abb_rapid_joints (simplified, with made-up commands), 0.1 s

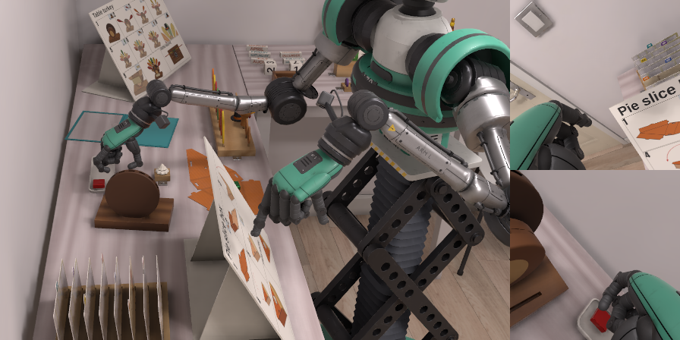R joints 25 16 1 80 18 -65 -5, 591 -315 53, 1 -1 -100, 100 2 1, 27, tips 16 18 107, 17 76 107, 6 44 74, -10 40 66, -21 39 59. L joints 22 65 7 116 63 -89 21, 459 381 323, 0 0 -100, -100 0 0, 72, tips 15 12 123, 16 -105 124, 6 -43 75, -10 -40 66, -21 -39 60. Torso joints 327. Base. Camera 902 1258 978, -34 -80 -50, -93 36 5
T_ROB_R: MoveAbsJ [25.4,16.0,0.8,79.7,17.6,-65.4,-5.1], v10, fine, tool0;
T_ROB_R: g_MoveTo 26.8;
T_ROB_R: Set_thumb [16.1,18.0,106.5];
T_ROB_R: Set_index [16.6,75.9,107.3];
T_ROB_R: Set_middle [6.4,43.9,73.7];
T_ROB_R: Set_ring [-9.8,40.1,66.0];
T_ROB_R: Set_little [-21.5,39.0,59.5];
T_ROB_L: MoveAbsJ [21.5,64.8,6.5,115.9,62.8,-89.3,20.6], v10, fine, tool0;
T_ROB_L: g_MoveTo 71.7;
T_ROB_L: Set_thumb [15.1,12.3,123.0];
T_ROB_L: Set_index [15.6,-105.5,123.8];
T_ROB_L: Set_middle [6.2,-43.3,74.8];
T_ROB_L: Set_ring [-9.7,-40.0,66.1];
T_ROB_L: Set_little [-21.0,-38.8,60.1];
Set_torso [326.9];
Set_base [0.0,0.0,0.0];

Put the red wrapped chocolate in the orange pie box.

T_ROB_R: MoveAbsJ [31.2,14.4,1.0,71.7,10.4,-63.2,2.6], v400, fine, tool0;
T_ROB_R: g_MoveTo 26.9;
T_ROB_R: Set_thumb [15.3,17.6,106.4];
T_ROB_R: Set_middle [6.4,43.9,73.6];
T_ROB_R: Set_ring [-9.8,40.1,65.6];
T_ROB_R: Set_little [-20.7,39.3,59.0];
T_ROB_L: g_MoveTo 71.5;
T_ROB_L: Set_thumb [15.0,12.0,123.1];
T_ROB_L: Set_index [15.8,-105.7,124.2];
T_ROB_L: Set_middle [6.2,-43.3,74.6];
T_ROB_L: Set_ring [-9.9,-40.0,66.5];
T_ROB_L: Set_little [-20.8,-38.8,60.0];
